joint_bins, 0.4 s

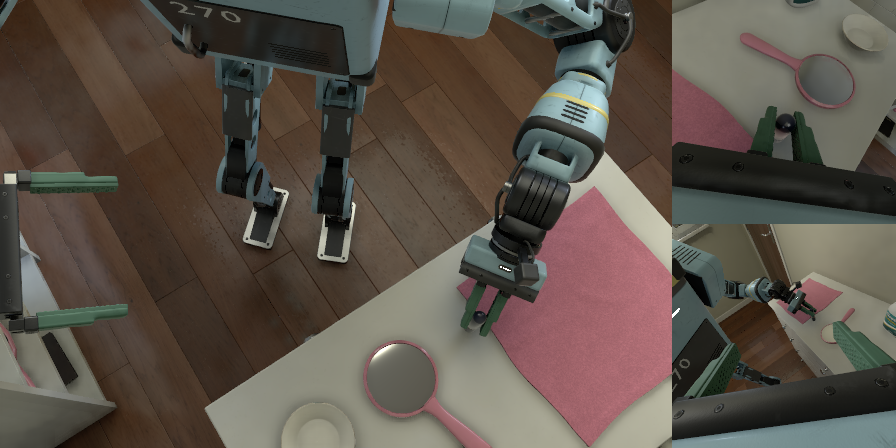R joints 91 21 -40 83 -59 89 -39, 469 -18 426, -37 84 -40, 93 35 -13, 110. L joints -16 43 17 129 -139 46 4, 386 395 62, 74 -15 -66, -21 -98 -1, 19. Torso joints 467. Camera 595 221 976, -33 -6 -94, -21 98 1

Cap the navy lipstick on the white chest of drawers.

128 128 128 128 128 128 128 255 128 128 128 128 128 128 128 130 128
